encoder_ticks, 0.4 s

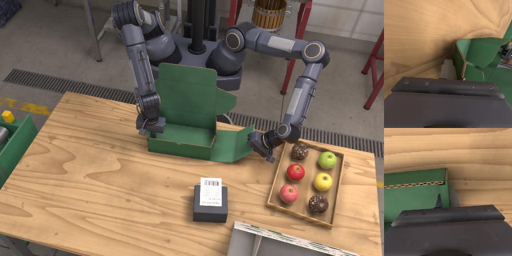R joints -17 53 -7 97 -25 36 33, 478 -96 19, 1 -1 -100, 1 -100 1, 9. L joints 57 60 43 84 -17 58 -17, 475 277 22, 1 -70 -71, 1 -71 70, 0. Torso joints 506. Base. Camera 1391 217 1246, -63 -10 -77, -18 98 2
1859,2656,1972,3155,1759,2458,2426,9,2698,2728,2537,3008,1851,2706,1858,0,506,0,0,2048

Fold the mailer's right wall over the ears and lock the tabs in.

1863,2676,1971,3151,1758,2445,2427,0,2675,2685,2563,3066,1883,2684,1906,0,505,0,0,2048
